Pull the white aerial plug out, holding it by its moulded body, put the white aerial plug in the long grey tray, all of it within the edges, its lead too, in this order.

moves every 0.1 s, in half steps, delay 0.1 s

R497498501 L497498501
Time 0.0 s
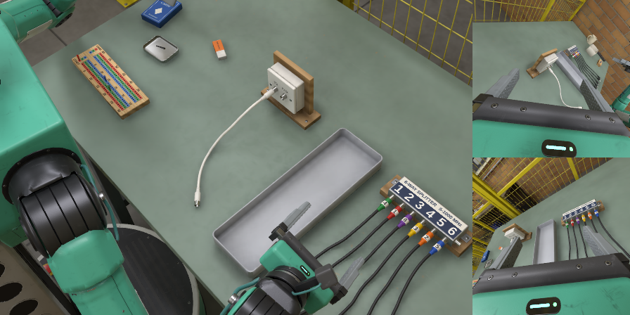C555 R518723360554535577565541436110e444784308 L453717505583540461478460411110e353763559

R498498506
R499498516497502501495
R500500533494506501500
R503500552492510505495
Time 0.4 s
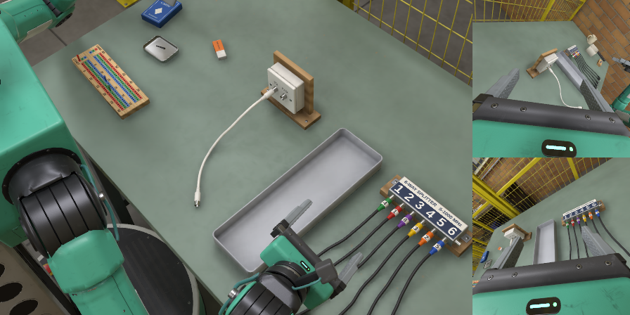C555 R518723363554536576564540435105e444784308 L453717505583540461478460411110e353763559

R506500573490512505500
R505502589487514506495
R503504599485516505500
R502502601484516506494
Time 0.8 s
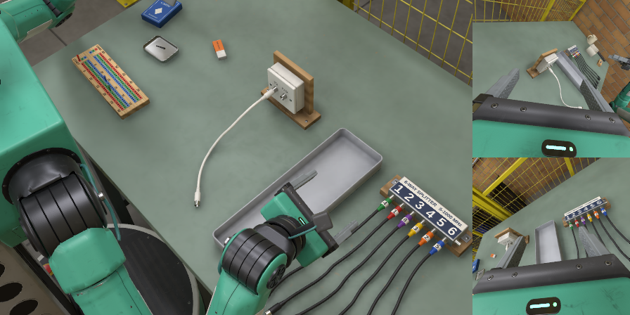C555 R520724379559545567556537426095e450777304 L453717505583540461478460411110e353763559

R498502596485514505500e583406482
R494504587488514504500e582404491
R491504577488512504493e581406504
R488504571490510505500e580430530
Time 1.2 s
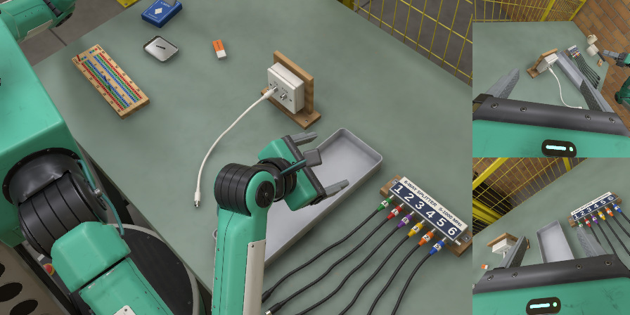C555 R520725399564554555546530417082e467758300 L453717505583540461478460411110e353763559

R484506566491510503500e580474568
R479508570489508502492e581504597
R472510582488508504500
R462512589486508503491e581496633
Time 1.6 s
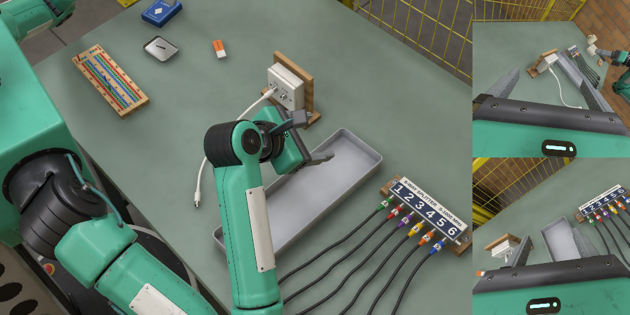C555 R516727414566560545539524411074e484750313 L453717505583540461478460411110e353763559

R451514592485506502500e574468621
R444516588486504500491e564450608
R440522583488500500500e551444595 L497498498
R437528580488498500490e543444596
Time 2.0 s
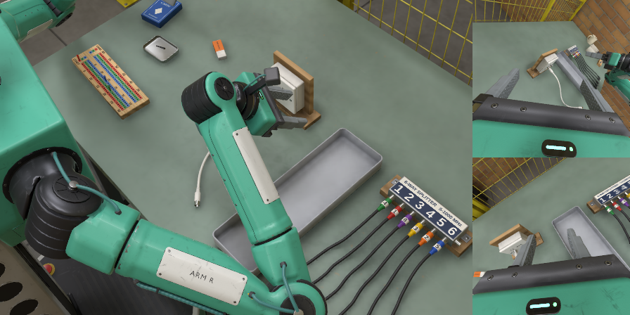C555 R506731434568564536535515408056e499745339 L453717505583540461478460411110e353763559

R434532577489492498500e533444590
R435536575491486496492e526444574
R441544569493478493500e518444554
R452550564495472490500e511452538
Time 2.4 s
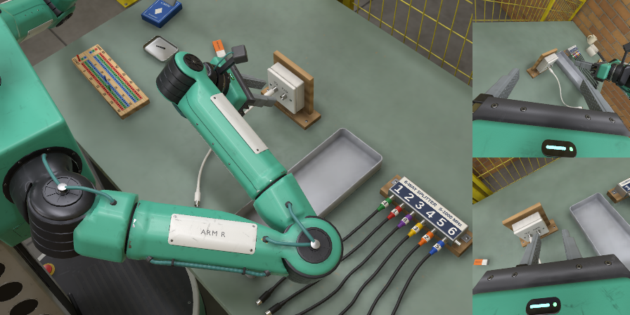C555 R493738451567565535542506409038e507732358 L453717505583540461478459411110e353763559

R468550553498468489500e505482510
R484544544501468491500e497508493
R493534529502474494500
R496522517500482496497
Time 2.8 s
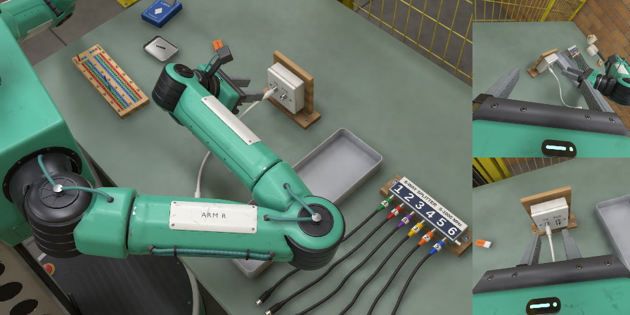C555 R487748462564560548560501420038e508727363 L453717505583540461478459411110e353763559

R498510506501490498497
hold
R498498499500500500500
hold
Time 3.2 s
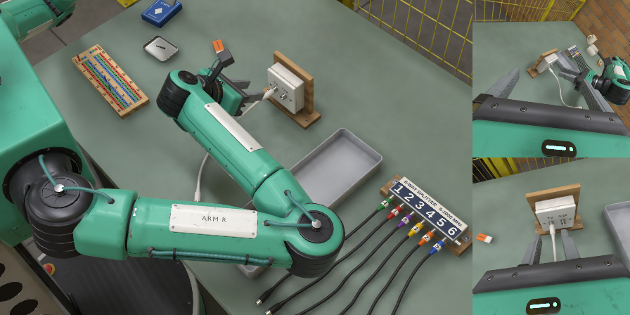C555 R487750464562559552565500424035e508729361 L453717505583540461478459411110e353763559

hold
R499498497
hold
hold
hold
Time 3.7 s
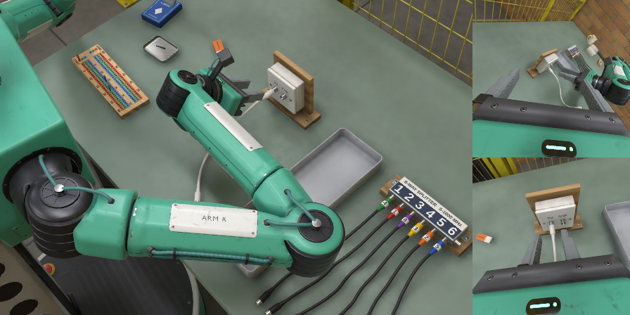C555 R487750464562559552565500424035e508729361 L453717505583540461478459411110e353763559

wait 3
R498496499
hold
hold
R499500497
R502504501
R507512504500500500495
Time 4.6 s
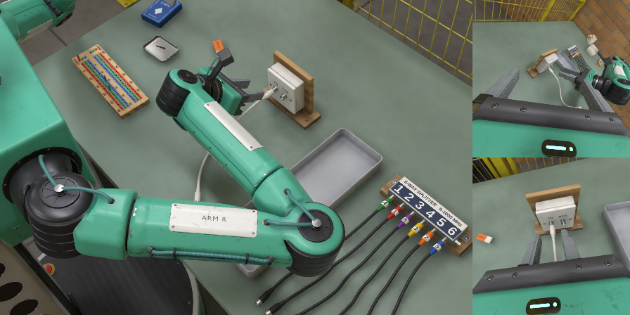C555 R487750464562559552565500424035e508729361 L453717505583540461478459411110e353763559

R512522510
R519530515
R520532517
R516528515
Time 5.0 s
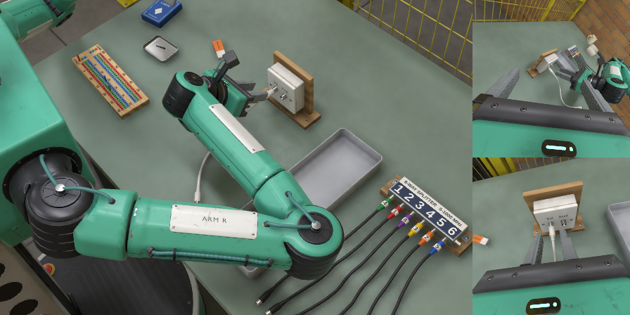C555 R490754466562559552564500424030e508731361 L453717505583540461478459411110e353763559

R514524511
R512522510500500500497
R511518509
R507512507
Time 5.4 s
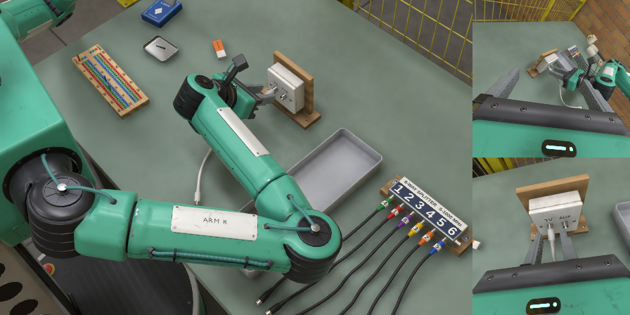C555 R493760469562559552564500423028e507734361 L453717505583540461478459411110e353763559

hold
R500500500
R498498499500500500473
hold
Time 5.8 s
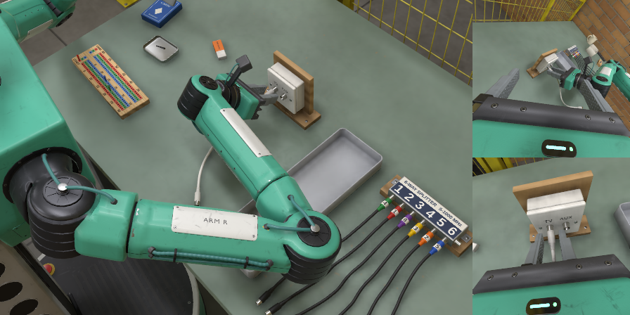C555 R495762470562559552564500424027e507735361 L453717505583540461478459411110e353763559

hold
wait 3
R493498493
R488498490
R480498483e502494494
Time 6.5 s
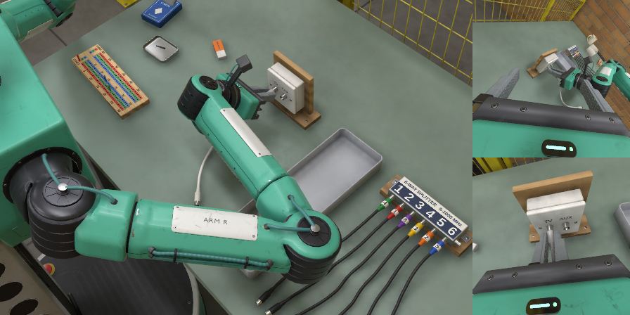C555 R495762470562559552564500423011e507735361 L453717505583540461478459411110e353763559

R474498478e500496496
R468498475
R475498479
R487500487
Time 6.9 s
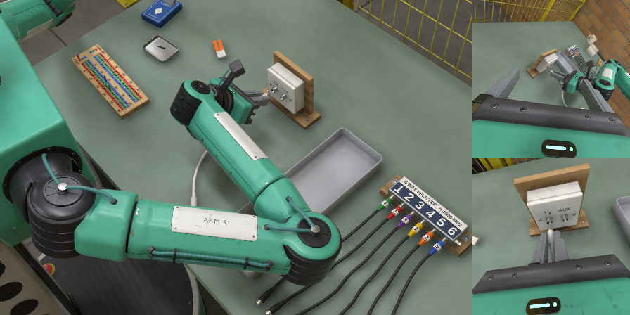C555 R490762467562559552565500424011e507735360 L453717505583540461478460411110e353763559

hold
hold
hold
R498490499
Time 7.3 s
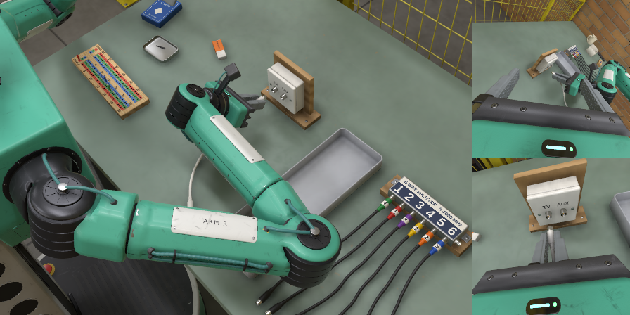C555 R489762465562559552564500423011e506736360 L453717505583540461478459411110e353763559

R498482499499500502500
R498468499498500503500
R499452497498500503500
R499434497498500503500e510458506
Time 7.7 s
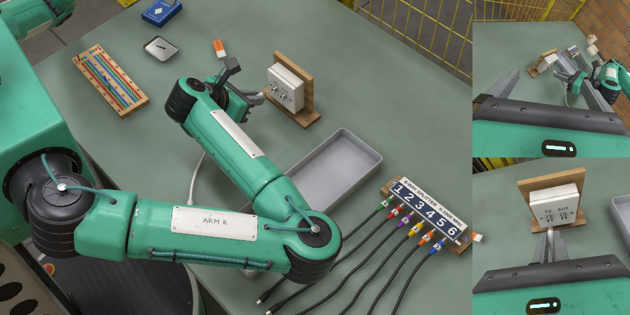C555 R489758465561561551564500424011e507734360 L453717505583540461478459411110e353763559

R500422496498500503500e510450506
R508412488498502503500e508448498
R515408481498502503500e505446489
R528410468496504502500
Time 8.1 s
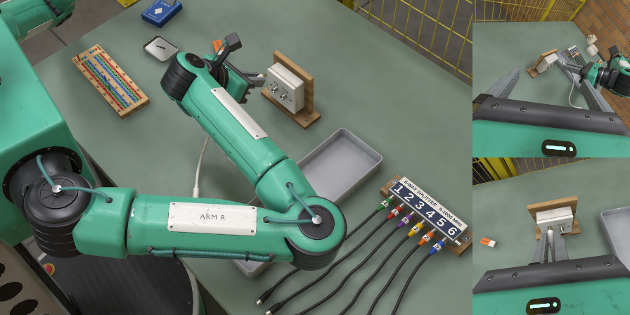C555 R490741464559563550564500423011e509724361 L453717505583540461478459411110e353763559

R538416455496506502500
R549430441498508503500
R559444431498510503500
R570462421498512503500
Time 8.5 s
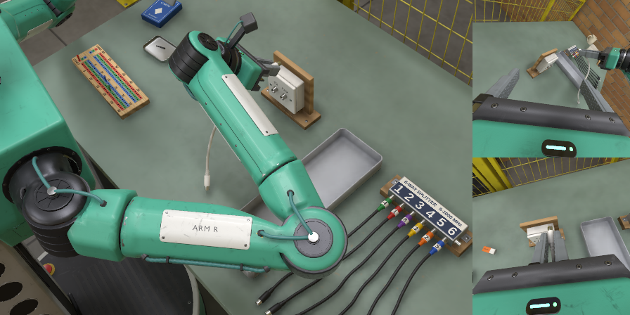C555 R499725454560566545560500420011e508714352 L453717505583540461478459411110e353763559

R575476417498512503500e473490402
R574488414499512502500
R572494418500510500500
R564498427500510500500
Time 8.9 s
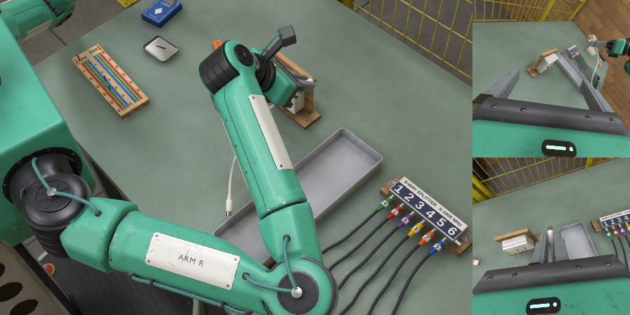C555 R515720436562567540553500416011e503712331 L453717505583540461478459411110e353763559

R555498436500510500500
R544498450498508499500
R533498459498506499500
R522498474
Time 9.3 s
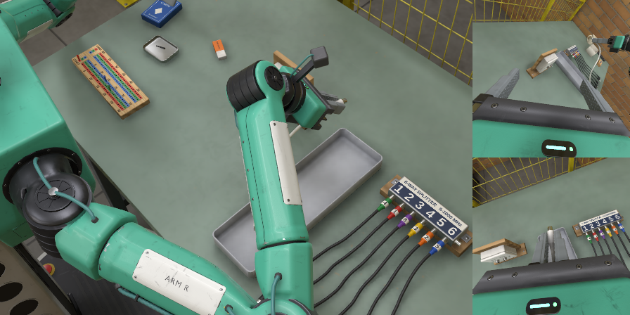C555 R527720424565568535548500412011e496713317 L453717505583540461478460411110e353763559

R511498483500502500500
R504498493
hold
R497498501
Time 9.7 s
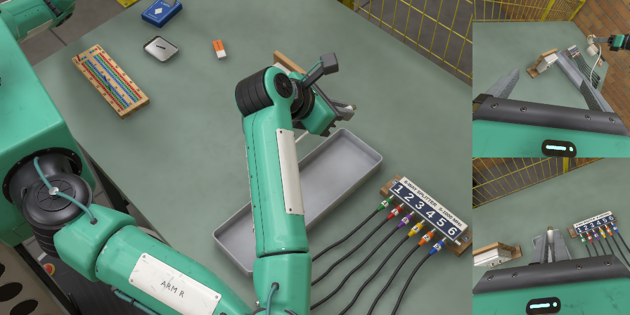C555 R530720421565568534547500412011e494713314 L453717505583540461478460411110e353763559

hold
hold
hold
hold
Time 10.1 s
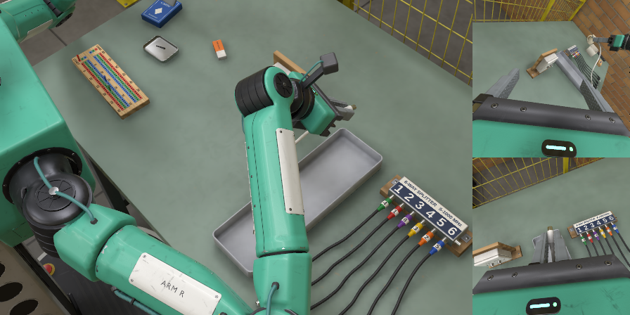C555 R530720421565568534547500412011e494713314 L453717505583540461478460411110e353763559

R496498500
hold
hold
hold
hold
